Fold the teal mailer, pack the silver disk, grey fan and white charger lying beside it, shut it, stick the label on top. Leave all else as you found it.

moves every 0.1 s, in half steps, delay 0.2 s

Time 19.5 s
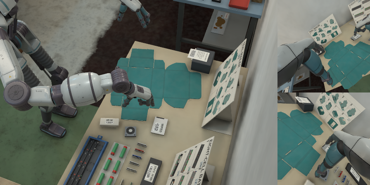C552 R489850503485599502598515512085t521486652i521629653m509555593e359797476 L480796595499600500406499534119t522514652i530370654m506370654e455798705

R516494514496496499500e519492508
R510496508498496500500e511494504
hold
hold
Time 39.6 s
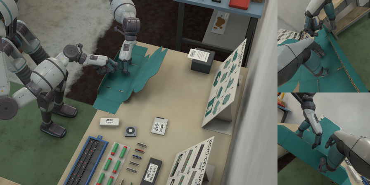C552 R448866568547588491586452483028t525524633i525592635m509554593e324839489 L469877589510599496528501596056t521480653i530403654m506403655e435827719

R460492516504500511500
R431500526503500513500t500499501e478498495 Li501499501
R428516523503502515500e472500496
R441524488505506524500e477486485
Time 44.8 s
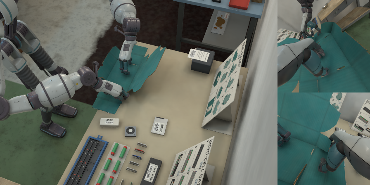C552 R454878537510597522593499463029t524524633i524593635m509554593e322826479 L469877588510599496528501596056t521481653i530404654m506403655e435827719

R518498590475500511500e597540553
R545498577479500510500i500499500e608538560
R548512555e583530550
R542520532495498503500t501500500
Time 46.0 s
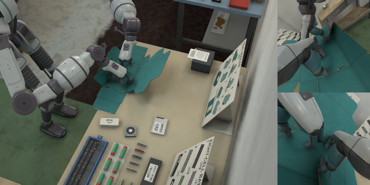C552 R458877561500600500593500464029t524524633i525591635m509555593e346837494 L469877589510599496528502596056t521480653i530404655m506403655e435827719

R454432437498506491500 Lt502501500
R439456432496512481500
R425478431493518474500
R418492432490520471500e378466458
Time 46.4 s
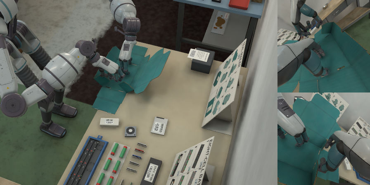C552 R449860551504600499592496462029t524524633i525592635m509555593e338828484 L469877589510599495528502596056t521480653i530404655m506403655e435827719

R418500432490520469500
R423500437492518470500
R451502461494512480500 Lt502500501
hold
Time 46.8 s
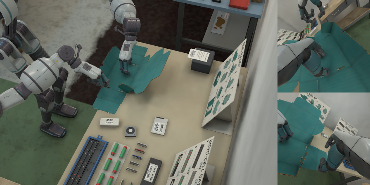C552 R432856536524597491583474450029t524524633i525592635m509555593e312820475 L469877588510599495528502596056t521481653i530404655m506403655e435827719

Lt502500501i501498500
hold
R502502498
Rt500498504i500504506m500499504
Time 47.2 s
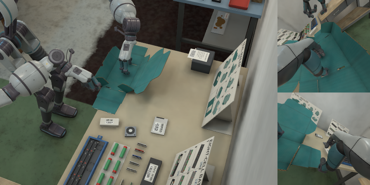C552 R426856531532594487578466447029t524524633i525592635m509555593e302817473 L469877589510599495528502596056t521480653i530404655m506403655e435827719

Rt500489514i500516516m499502524
Rt502474519i502529518m497527550
Rt498469514i504526511m497567553
Rt498475504i506518502m499563533 Li500499500
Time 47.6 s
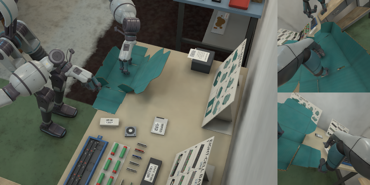C552 R426856531532594487578466447036t524520640i524599644m509553602e302817473 L469877589510599496528501596056t521480653i530404655m506403655e435827719

Rt497488499m500541509
Rt498495499i502503499m500520500
hold
R503504497t499502500i500499500m500498499
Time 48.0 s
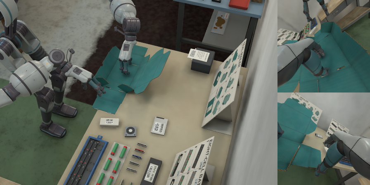C552 R426856531532594487578466447116t523488652i530628654m506620655e302817473 L469877589510599496528501596056t521480653i530404654m506403655e435827719

R501516484499504494500t500506501i500496500m500490499
R500530469501508488500t500509501i500494500m500489500
R498538461499512484500t500510501i500494499m500491500
R498540461499514477500t500510500m500490500e466504505 Lt502501500
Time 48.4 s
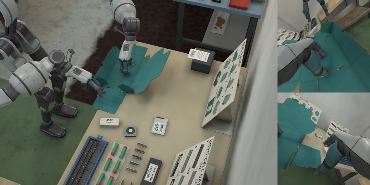C552 R426857530534593487576465446113t521489652i530622656m506623654e301817473 L469877589510599496528501596056t521480653i530403654m506403655e435827719

R492550472496514469500t500510500i500495499m500490500
R485562485494512462500t500510500i500493499m500489500 Lt502501500i501499501
R479570493493512458500t500511500i500491500m500489500
R483568494493512458500t500511500i500490500m500489500
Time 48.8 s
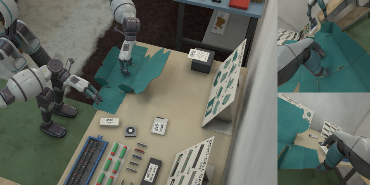C552 R426865522547586482564452440090t522503653i530615655m506610654e293818475 L469877588510599496528501596056t521480653i530404654m506403655e435827719

R506546493496508472500t500511500i500489500m500495500e493544531
R533522489t500498500i500495500m501500500
R546508485t500507500i500496500m500496500
R541502488t501521497i500488499m500490498
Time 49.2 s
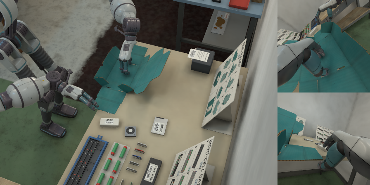C552 R423877520567570474544435438064t522516653i530602655m506598654e287828483 L469877588510599495528502596056t521481653i530404655m506403655e435828719

R526468493t502535493i500480497m500486497
R511438498501500504500t502528494i500483497e510476482
R509422508503500507500t500486502i500508501m500507502e515472477
R515422517506500511500t499471505e525478481 Lt502500501
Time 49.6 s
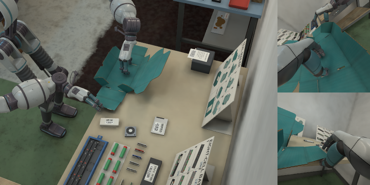C552 R431875518567569474543435438036t521532651i530588653m506589653e291831483 L469877588510599495528502596056t521481653i530404655m506403655e435827719

R523428527516496522500t499468504i500512502
R531434535524490530500t501481500
R534450540527476534500
R536468542529464537500t501498500
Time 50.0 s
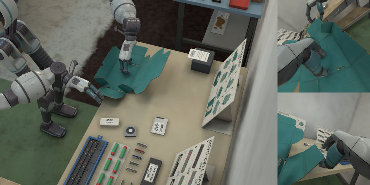C552 R433858521561576479550442435058t521516654i530595655m506595655e296825479 L469877588510599496528502596056t521480653i530404655m506403655e435827719

R527484534528454533500t501503501
R519494527525446526500t501506501 Li500498500
R511500517520442521500t501507500e489410457
R506502509517440514500t501508500e489414465
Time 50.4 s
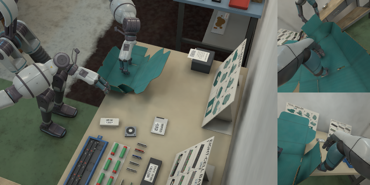C552 R439852531541591507576470442067t521508653i530596655m506596655e304816473 L469877589510599496528501596056t521480653i530404655m506403655e435827719

R504502501513442505500t501509499i500493499m500497499e485426472
R501502496509442498500t501522497i500484497m500492498 Lt502501500
R501504494504448493500t502530494i500480496m500490497
R504502493500454490500t499496500i501508501m500504501
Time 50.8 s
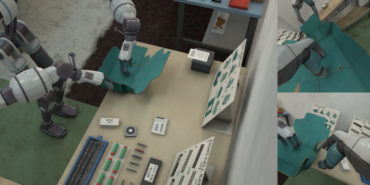C552 R439851536523592531596484477057t522518653i529595655m506595654e302799465 L469877589510599496528501596056t521480653i530404654m506403655e435827719

R503506495500458490500i501518503e508464490
R504506493498460489500i501521503m500507502
R506508493497462487500i500512500
R505510495495462485500i500506500 Li501498501
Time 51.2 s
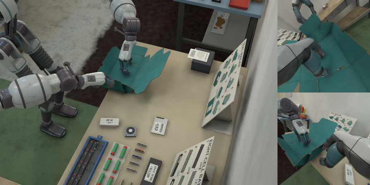C552 R439851536516591538597478512046t522526652i530592654m506594654e303790463 L469877589510599496528501596056t521480653i529404654m506403655e435827719

R507508497495460485500i500502500e510534508
R508508500494454482500i500499500e515560517
R508508502492450480500i500497500e522566521 Li501498500
R512506502490446478500i500496500e539560520
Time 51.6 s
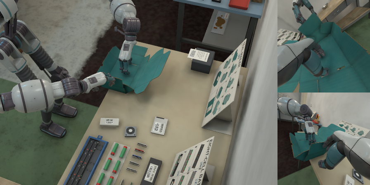C552 R439852535516591539586468540059t521520653i530603655m506596655e305792463 L469877588510599495528502596056t521480653i530404655m506403655e435827719

R518508504490442478500i500496500e555554522
R519510506490440478500e567548522
R520506510490446479500i501498500
R522506531490466490500i500498500
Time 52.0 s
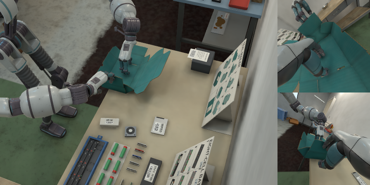C552 R442852536516591539552458574056t521520653i530598655m506595655e316807469 L469877588510599496528501596056t521480653i530404654m506403655e435827719

R526502552492488500500m500501500
R527502565493498505500 Lt502500501
R523498554491500504500
R509478514484500507500e524472491
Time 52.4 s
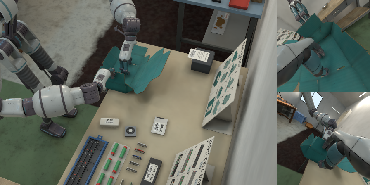C552 R445853542515591538533459585055t521520653i530596655m506595655e324811471 L469877588510599496528501596056t521481653i530404654m506403655e435827719

R495458476476500509500e511446478
R489442463474500509500e509440477
R493438474475500511500m500501500 Li500499501
R504434489475500511500 Lt502501500
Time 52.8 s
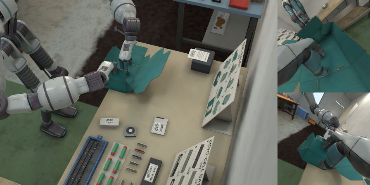C552 R447848546511596527535471589056t521520653i530596655m506596654e330806470 L469877589510599496528501596056t522480654i530403654m506403655e435827719

R513438505476500509500
R511464506484500507500
Rm500499500
R503502497
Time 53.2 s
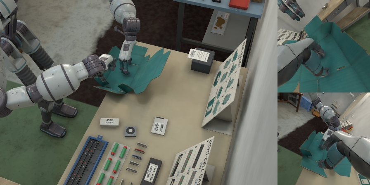C552 R446834542504600509536490593056t521520653i530596655m506596655e337797468 L469877588510599496528501596056t521480653i530404655m506403655e435827719

Li501499500
hold
R504502501 Li501500500
L499514504t501497500i500504500m500504500
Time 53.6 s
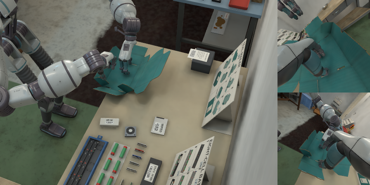C552 R446833542503600506536493593055t521520653i530596655m506596654e338796468 L469877588510599495528502596056t521481653i530404655m506403655e435827719

L499492504t501493499i500505499m500503499
R511508517 L499468504t502478496i500515497m500507498
R521516543497500497500 L501446504t502466491i500522495m500511497
R530526562495500495500 L501434513t502472493i500518496m500511498
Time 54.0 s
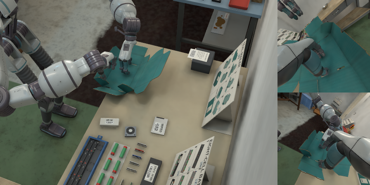C552 R447833542503600506536493593055t521520653i530596655m506596654e338796468 L469876589509599496528501596051t522478653i530407654m506406654e435827719

R533530566495500495500e546518522 L506422528t498516504i500489503m500497502
R531534564497500495500e546518522 L508424539500488502500t498527507
R523530546e533516517 L507452534501480504500m500493502
Re512510509 L501484516
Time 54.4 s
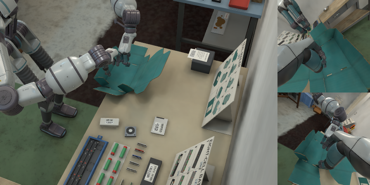C552 R453837553505600504536495593055t521520653i530596655m506596654e347800472 L470862591510599495528502596012t523452648i530423651m506415653e437822722

R502502502
hold
hold
hold
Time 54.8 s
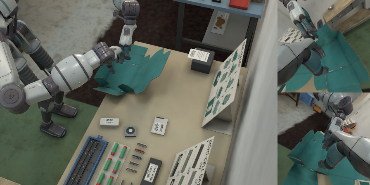C552 R456841559506600503536495593055t521520653i530596655m506596654e351801474 L471855596509600496519502598046t521475653i530409655m506409654e437819727

R504506511498500500500 L502490511500492502500
R508518522498498498500 L504482521499482504500
R511540527497498497500 L500478537499468504500
R510562522497500497500 L493482552501456506500
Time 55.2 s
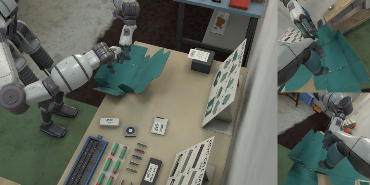C552 R456841560507600502536495593055t521520653i530596655m506596654e352802475 L471855596508600497517502598046t521476653i530408655m506409654e437818727

R507572516497500495500 L488488559500452508500
R503576507495500495500 L487494561500452508500
R500578502495500495500 L487494561501452506500
R500576500495500495500e490522508 L483496560501452506500
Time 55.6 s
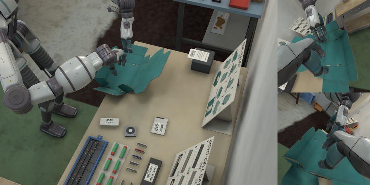C552 R458852564509600500535497594055t521520653i530596655m506596654e354807478 L470851607504600499488502599047t521476653i530408655m506409654e432816739

R500576500495498495500e492522509 L470506543501452504500
R500574502497498495500e492526510 L456516525500452502500
R500570500498500498500e492526510 L448522515500454500500
R500552498 L448520515502454500500
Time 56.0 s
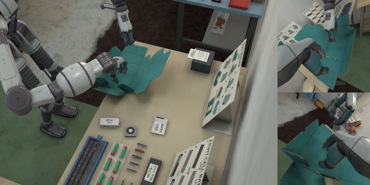C552 R459869565512599497534499594055t521520653i530596655m506596654e352813480 L465850618500600500453500588047t521476653i530408655m506409654e424814750

R500530500 L450526514502454500500
L456538513500452500500
Rt501501501 L472550508502452500500
Ri501503501 L487560505502456500500
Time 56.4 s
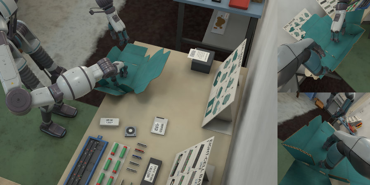C552 R459877565514599497534498594055t521520653i529594654m506595654e351816482 L454854622500600499426500567047t522476653i530408655m506409654e417820753

L496572499502464500500
R499530496t502501501i501504501 L508574491502476498500e483546472
L539548482502488498500e507528467
L569516472502496500500e527512459
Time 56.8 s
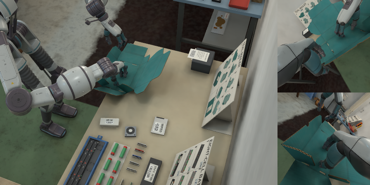C552 R459877565514599497534498594054t520520653i529594654m506595654e351816482 L449866624499600499408500540047t522476653i530408655m506409654e410831749

Ri502505501 L583498465e537506453
Rt503501500 L582498458e537506449
R499530496 L570496448t500499500e537512440
Ri501506501 L558492439e537514432
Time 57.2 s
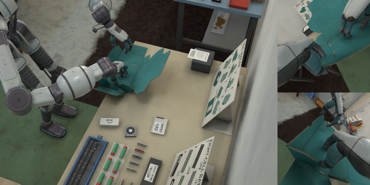C552 R459877565514599497534498594054t521520654i530594654m506595654e351816481 L461871619500600500406500534047t521476653i530408655m506409654e414835741

Ri501506501 L530494427e530520425
L499496420e523526423
L467498425t501498500e511528431
Ri501506501 L454502445
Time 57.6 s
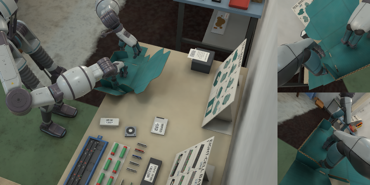C552 R459877565514599497534498594054t521520653i530594654m506595654e351816481 L472870607499600500406499535048t521477653i530408655m506409654e421838726

Ri501506501 L493500494498500500500
Ri501506501 L541502546494500501500
Ri501506501 L561502578489500504500
L557504588484500507500e477460599
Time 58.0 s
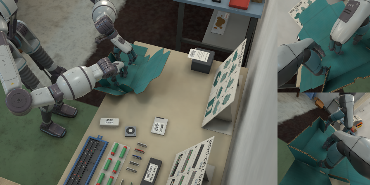C552 R459877565514599497534498594054t521521653i530595654m506595654e351816481 L466870596500600500406500535046t521475653i530408655m506409654e422843717

Rt502499500 L562506583480500508500t500501500e475456597
L571510572478500508500e474460582
L577512559478500508500
Rt503499500i501507501 L583514542480500508500
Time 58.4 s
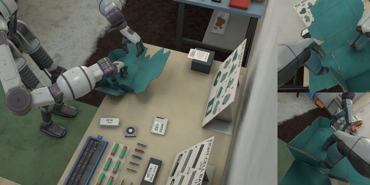C552 R459877565514599497534498594054t521521653i530595654m506595654e351816481 L478870613496599489406500535046t522475653i530408655m506409654e418835736

L588516510484498507500
L585516477489498504500
Ri501508501 L543514444494500501500
L492510431
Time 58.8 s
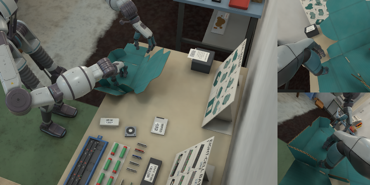C552 R459877565514599497534498594054t521520653i530595654m506595654e351816481 L494873621490596476406499535047t521476653i530408655m506409654e417830743

Rt502500501 L445502462502500498500e492516490
Ri501508501 L416494501507498497500e478502528
Rt502499501 L403488514513498495500
Rt502498501i500508501 L402486500520500492500
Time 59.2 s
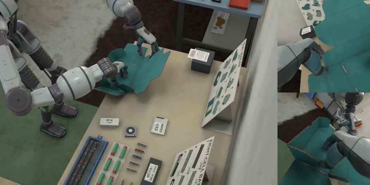C552 R459877565514599498534498594054t522521653i530595654m506595654e351816481 L495874610490596474406500535047t521476653i530408655m506409654e419835734

L418486462526502491500
L435492429528502492500i500502500
L469496405526500493500e547530383
Ri501509501 L499496410519500496500i500502499
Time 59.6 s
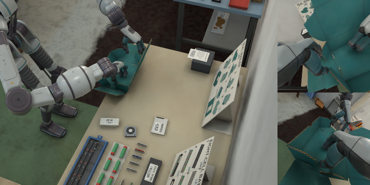C552 R459877565514599497534498594054t521520653i530594654m506595654e351816481 L475871611496599486406501534048t521476653i530407655m506409654e416837735

Ri501509501 L513490468508502500500
Ri501509501 L515486534497500505500
L516486561483498511500
Rt502496500 L514488548474498517500
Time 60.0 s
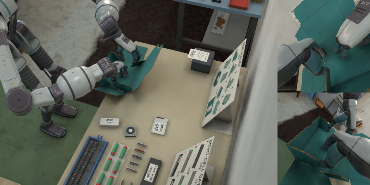C552 R459877565514599497534498594053t521522653i530596655m506595654e351816481 L471869596500600499406500535046t521476653i530410654m506409654e424841717

L513488534472498518500i500499501
Ri501510501 L515484528472498518500
L515480526472498518500e478480555
Ri501510501 L517480526471498520500e479480551
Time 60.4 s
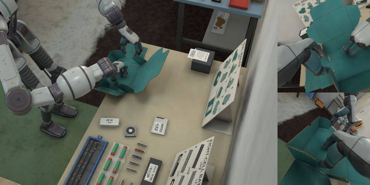C552 R459877565514599497534498594054t521520653i530595655m506595654e351816481 L473865607490598483406496533047t521476653i530409654m506409654e418838731

Rt503497501 L517478524469496520500e478484544
L516478520470496518500
L514476519470498518500
Ri501511501 L514478519472498518500
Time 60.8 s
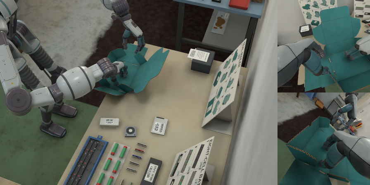C552 R459877565514599497534498594054t521521653i530595655m506595654e351816481 L475860611477590463406490533047t521476653i530408655m506409654e414834742

Rt503496500 L516480520472496518500
L515480515472496518500
L512488511481498512500
hold
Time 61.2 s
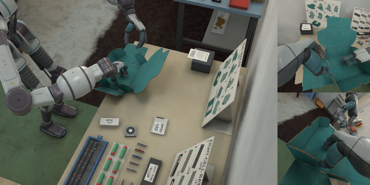C552 R459877565514599497534498594054t521521653i530595655m506595654e351816481 L477854614467576444407485534047t521476653i530408655m506409654e409832749

hold
hold
Rt502496501i500511500
hold
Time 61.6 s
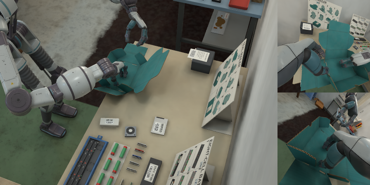C552 R459877565514599498534497594054t522521653i530595655m506595654e351816481 L478851615464569438408483534047t521476653i530408655m506409654e407832751

L506506499
Rt503495501 L507508497
Ri501511501
hold
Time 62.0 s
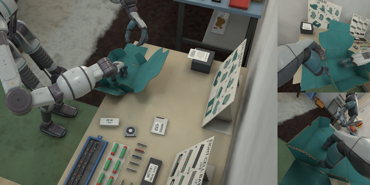C552 R459877565514599497534498594054t521521653i530596654m506595654e351816481 L478852616464569438408483534047t521476653i530408655m506409654e407832751

hold
Lt500514500i500511500m500486500
Lt501521501i501515498m500481502
Rt503494501 Lt503522501i502519495m500481502
Lt504524498i501518494m500481500
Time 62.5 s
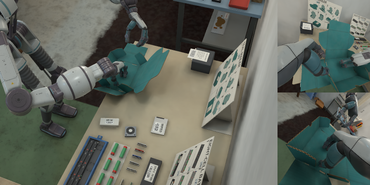C552 R459877565514599497534498594054t521521653i530596654m506595654e351816481 L478852615464569438408483534055t521483654i530415655m506401655e408832750

Ri501511502 Lt503525495i500517493m501480499
Lt501523494i499517492m501480498
Lt499519493i498516490m500480496
Lt498518492i498515490m500480495
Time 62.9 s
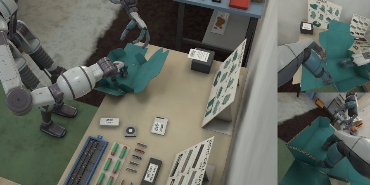C552 R459876565514599497534498594055t522520654i530595655m506595654e351816481 L478852615464570438408483534088t525515651i531438647m507374656e408832750

Li498511491m500481494
Rt502495500 Li499508492m500481492
Ri501512500 Li500504494m500481491
Li500503495m500482490
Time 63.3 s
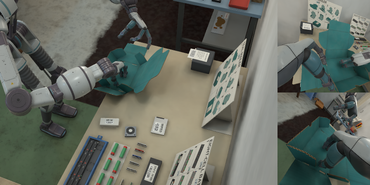C552 R459876565514599497534498594055t522520654i530595655m506595654e351816481 L478852615464570438408483534106t524529646i529456635m507349649e408832750

Li500502495m500486491
Li499502495m500489493
Li499501495m500492495
Rt501495500 Li500501495m500494497
